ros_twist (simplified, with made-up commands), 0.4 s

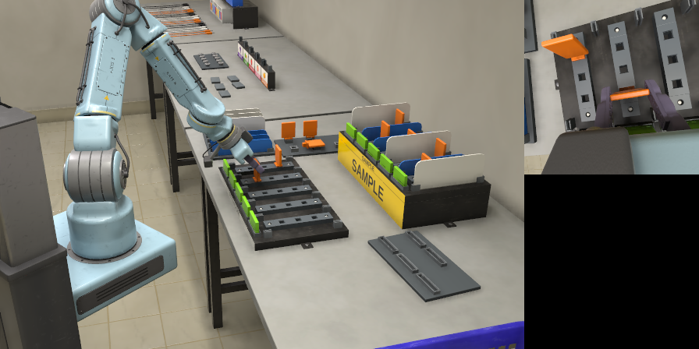R 510 -52 75, 54 -36 -76, -55 -84 1, 43. Base. Camera -619 -1114 765, 67 61 -42, 67 -74 -1

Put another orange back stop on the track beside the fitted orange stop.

twist: {linear: {x: 0.004, y: 0.003, z: -0.001}, angular: {x: 0.01, y: 0.01, z: 0.00}}
gripper: {position: 0.058}
cmd_vel: {linear: {x: 0.000, y: 0.000}, angular: {z: 0.000}}
